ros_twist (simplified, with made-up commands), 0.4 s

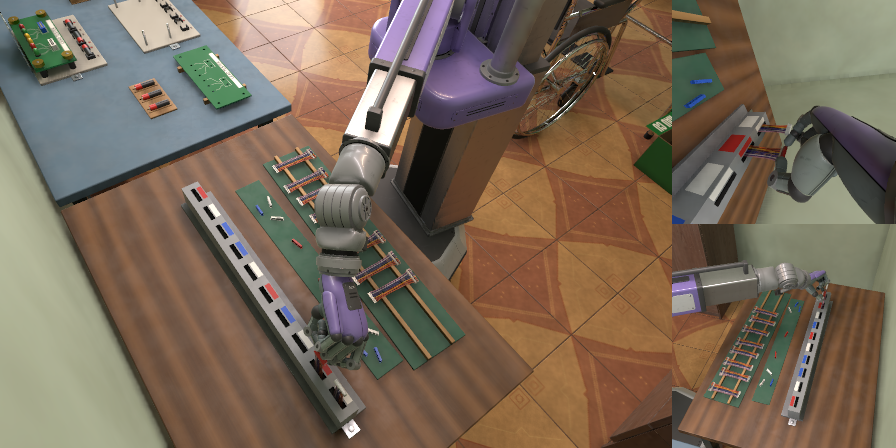R 583 583 912, 63 17 -76, -20 98 6, 3, tips 18 30 104, 18 65 105, 7 32 70, -8 29 64, -17 31 57. Base. Camera 707 788 1593, -30 -50 -81, -90 43 7

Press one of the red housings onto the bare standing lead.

twist: {linear: {x: 0.000, y: 0.004, z: 0.002}, angular: {x: 0.00, y: 0.00, z: 0.00}}
gripper: {position: 0.000}
thumb: {thumb_x: -0.003, thumb_y: -0.001, thumb_z: 0.000}
index: {index_x: 0.000, index_y: -0.002, index_z: -0.003}
middle: {middle_x: 0.000, middle_y: 0.000, middle_z: 0.000}
ring: {ring_x: 0.000, ring_y: 0.000, ring_z: 0.000}
little: {little_x: 0.000, little_y: 0.000, little_z: 0.000}
cmd_vel: {linear: {x: 0.000, y: 0.000}, angular: {z: 0.000}}
